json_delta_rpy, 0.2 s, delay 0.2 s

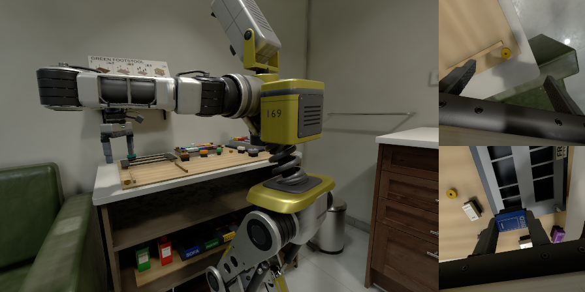R 453 -431 948, 0 0 -100, -11 -99 0, 43. L 403 364 927, 0 0 -100, -65 76 0, 110. Base. Camera -375 527 1075, 76 -62 -18, -64 -77 -4

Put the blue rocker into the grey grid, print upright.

{"right": {"position": {"x": -0.2, "y": -0.6, "z": -9.8}, "grip": 0.30}}
